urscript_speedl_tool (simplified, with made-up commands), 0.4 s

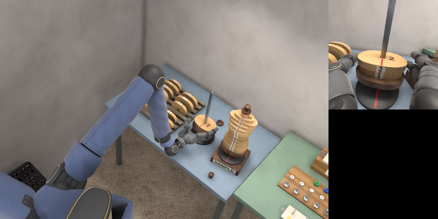R 325 1531 1327, 71 1 71, 71 -9 -70, 136, tips 0 -79 176, 15 84 178, -15 75 178. Base. Camera 1645, 5 73 68, 100 -7 0

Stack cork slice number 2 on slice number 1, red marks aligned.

speedl(in_tool([0.031, -0.035, -0.047, -0.12, -0.34, -0.11]), a=5)
rq_move(9)
set_thumb([0.000, -0.025, -0.001])
set_index([0.000, 0.009, 0.000])
set_middle([0.000, 0.033, -0.002])
set_base([0.000, 0.000, -0.002])
